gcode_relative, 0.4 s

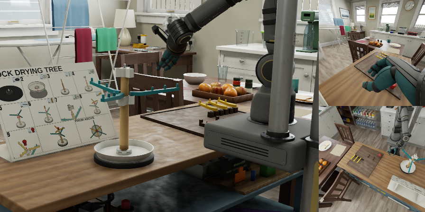R 460 79 268, 64 13 -76, 22 -98 1, 25, tips 13 20 105, 18 58 105, 4 58 105. Base. Camera -729 1270 495, 69 -69 -21, -70 -71 2

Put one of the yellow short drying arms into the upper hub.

G91 G1 X38.3 Y-97.8 Z-19.3 A-0.2 B2.0 C-6.9 S24.7
